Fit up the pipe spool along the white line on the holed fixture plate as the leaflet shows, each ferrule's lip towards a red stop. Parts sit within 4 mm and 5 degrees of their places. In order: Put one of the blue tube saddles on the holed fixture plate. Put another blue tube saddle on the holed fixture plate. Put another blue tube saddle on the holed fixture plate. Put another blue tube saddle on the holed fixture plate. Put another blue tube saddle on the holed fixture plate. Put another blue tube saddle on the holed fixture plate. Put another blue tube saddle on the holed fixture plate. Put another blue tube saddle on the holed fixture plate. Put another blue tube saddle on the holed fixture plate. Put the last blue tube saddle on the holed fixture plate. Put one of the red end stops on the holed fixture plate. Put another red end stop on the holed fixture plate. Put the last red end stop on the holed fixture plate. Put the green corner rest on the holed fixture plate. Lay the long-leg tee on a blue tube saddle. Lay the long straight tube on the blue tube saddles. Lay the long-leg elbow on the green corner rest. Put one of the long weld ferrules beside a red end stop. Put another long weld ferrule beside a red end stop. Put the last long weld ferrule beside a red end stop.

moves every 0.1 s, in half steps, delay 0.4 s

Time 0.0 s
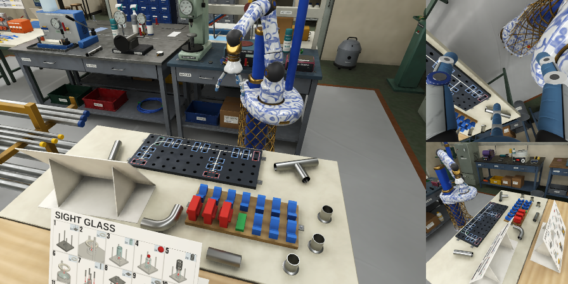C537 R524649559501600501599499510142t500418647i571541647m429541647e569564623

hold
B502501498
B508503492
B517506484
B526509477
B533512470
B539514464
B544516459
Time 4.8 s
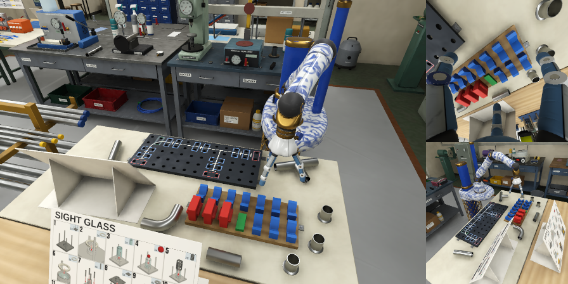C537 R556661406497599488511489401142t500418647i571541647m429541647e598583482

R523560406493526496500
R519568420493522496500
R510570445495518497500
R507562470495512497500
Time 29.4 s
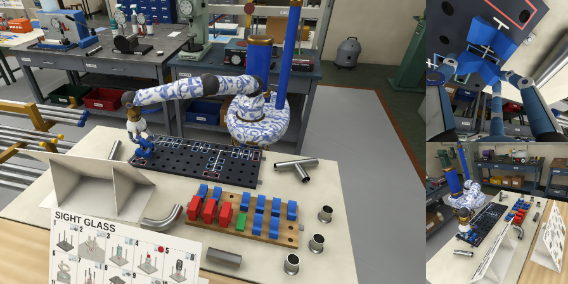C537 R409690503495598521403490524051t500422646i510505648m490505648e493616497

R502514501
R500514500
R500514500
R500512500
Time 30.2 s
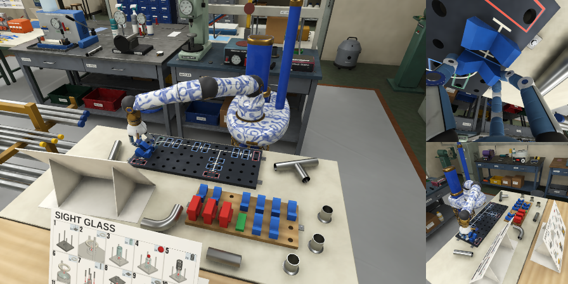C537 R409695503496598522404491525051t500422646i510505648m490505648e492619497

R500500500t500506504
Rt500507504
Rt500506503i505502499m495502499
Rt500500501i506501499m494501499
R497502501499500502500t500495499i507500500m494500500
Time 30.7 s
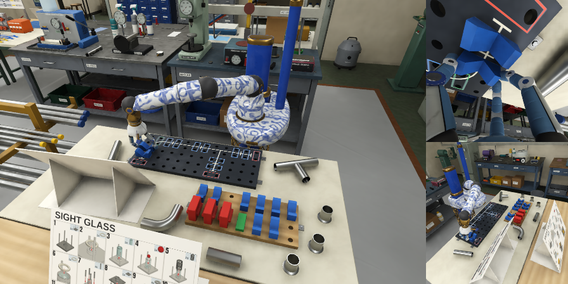C537 R409695503497598521403491525055t500421647i512508648m488508648e491619497

Rt500489496i503500501
R499502502t500485493i499500501m500500501
Rt500489494i497500501m502500501
Rt500500499i498500500m502501500
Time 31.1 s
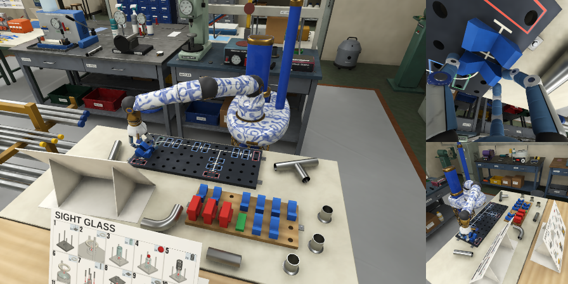C537 R409695503497598521403491525065t500419648i518509647m482509647e491619497

Rt500508503i499501499m501501499
Rt500509504i500501499
R500494500t500507503i501501499m500501499
R500472500
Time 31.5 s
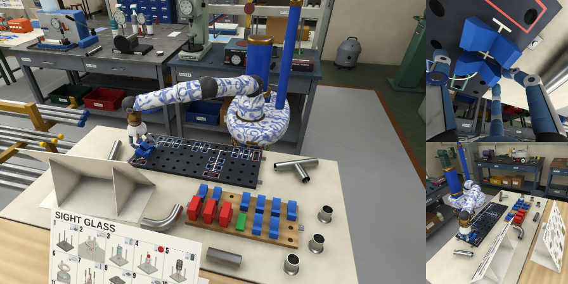C537 R409696503496598521404491525073t500407642i518509648m482509648e492619497

R505450496500502500500
R523448478496514503500
R542458458491526504500t500501500
R552472448490534506500
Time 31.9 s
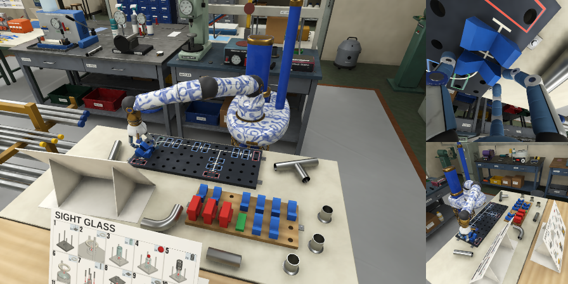C537 R409693503496598521404491525067t500417646i518510647m482510647e492618497

R552482448490536506500
R548490450488536505500e546486472
R547492452489536503500
R544492453489534503500
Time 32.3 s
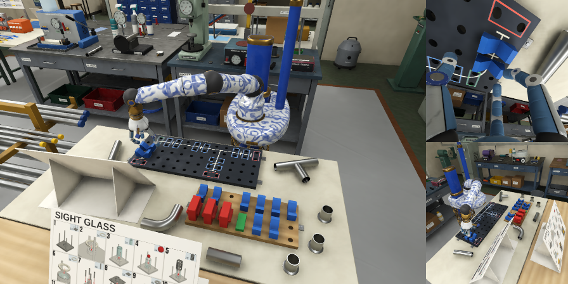C537 R416684496496598517409489540066t500418646i518510647m482510647e499611494

R543494455489534503500
R543496457490536502500
R543496457490536502500
R541496456490536502500
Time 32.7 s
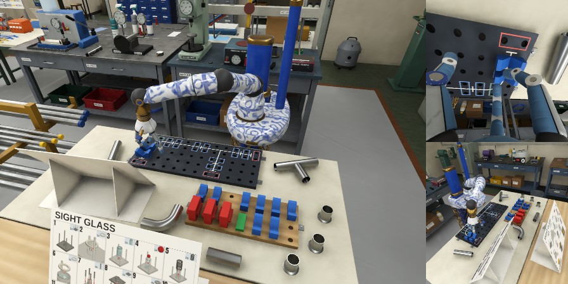C537 R426682485496599510423490563066t500418646i518510647m482510647e509607489

R538496461490532502500
R524498476493520501500
R509500491
hold
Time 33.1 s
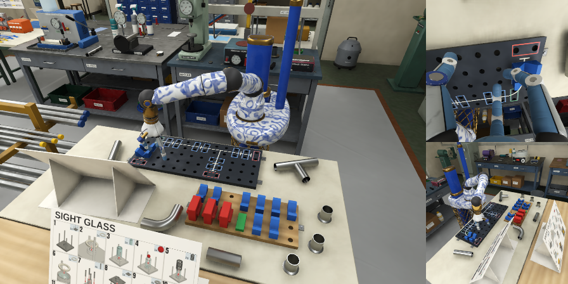C537 R435681475496600505443494582066t500418646i518510647m482510647e517605486

hold
B500501500
B500507500
B500518499
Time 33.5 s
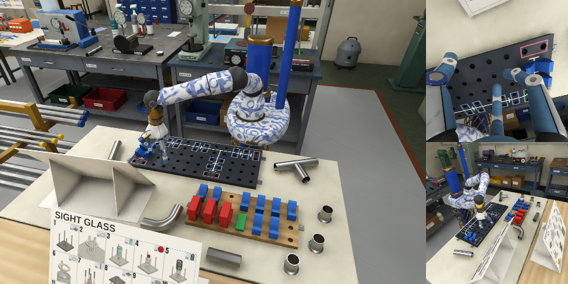C537 R438681472496600502451496587066t500418646i518510647m482510647e520604485

B501531498
B501541498
B502547498
B501549498
B501548498
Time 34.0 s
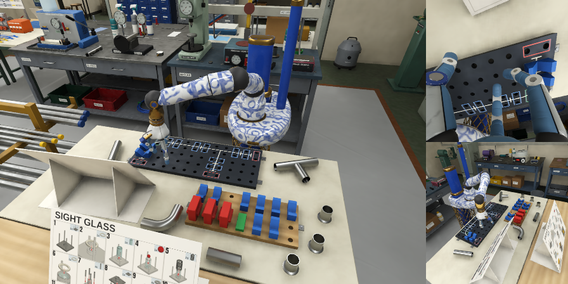C537 R443682471496600502451496587066t500418646i518510647m482510647e527604483

B501544498
B501535498
B501524499
hold
